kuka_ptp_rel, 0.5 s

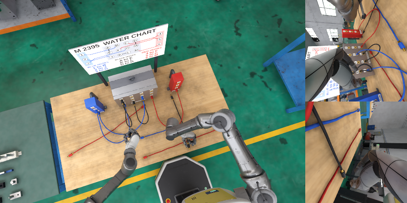R joints 99 16 -116 94 141 -91 152, 390 -60 57, -76 8 -64, -11 -99 0, 13, tips 15 30 134, 17 72 135, 7 47 80, -11 43 71. L joints 77 91 -108 136 -7 -40 44, 581 317 205, 67 38 -64, -50 87 -1, 14, tips 15 -29 134, 16 -72 135, 6 -46 80, -11 -44 71. Torso joints 732. Base. Camera 458 199 1350, 23 -8 -97, -29 -96 1

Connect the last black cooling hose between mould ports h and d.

R: PTP_REL {A1 -4.90, A2 -1.55, A3 -1.31, A4 -4.64, A5 -1.42, A6 1.43, A7 0.01}
R: GRIP(8.3)
R: SET_thumb({thumb_x 0.9, thumb_y 5.0, thumb_z 0.0})
R: SET_index({index_x -0.7, index_y -3.5, index_z 1.1})
L: PTP_REL {A1 -0.03, A2 0.05, A3 0.01, A4 0.02, A5 -0.06, A6 0.02, A7 0.03}
L: GRIP(13.8)
